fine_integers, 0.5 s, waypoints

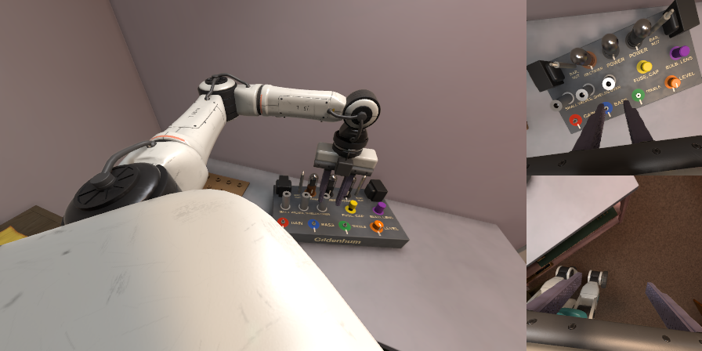R 330 -260 1092, 0 0 -100, 0 -100 0, 128. L 445 292 956, 1 0 -100, 70 -72 1, 37. Base. Head 62 40. Camera 110 75 1337, 36 68 -64, 88 -47 0
32991,-26033,109236,-31406,6,9,12800,44540,29224,95626,29046,11755,153,3718,0,0,0,10815,6973

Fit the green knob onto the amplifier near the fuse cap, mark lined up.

32987,-26035,109248,-31420,5,-4,12800,29324,42021,94980,24483,19671,63,3718,3,-1,-3,10813,6973
